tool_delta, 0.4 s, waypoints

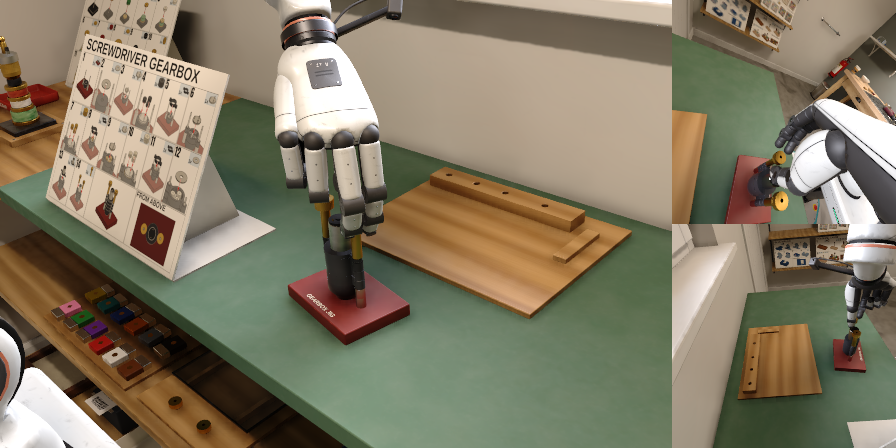R -14 412 771, 0 100 -1, 19 -1 -98, 33, tips 21 40 176, 34 94 178, 9 94 178, -14 58 91, -30 55 83. Base. Camera 566, -4 49 87, 100 8 0

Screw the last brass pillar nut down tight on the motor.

R499501496500500475501t500500500i500500500m500500500r500499502l500500501
